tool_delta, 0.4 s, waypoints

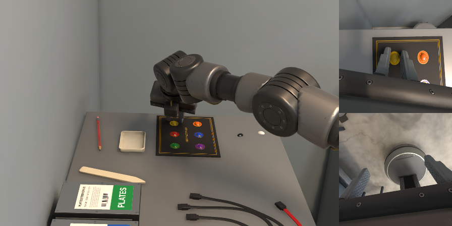R 800 565 1026, 0 100 0, 99 0 -15, 110. L 36 608 1266, 4 82 58, 97 10 -21, 21. Camera 629, 2 43 90, 100 -4 0

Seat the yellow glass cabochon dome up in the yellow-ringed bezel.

R500500500 L504500494500500500500
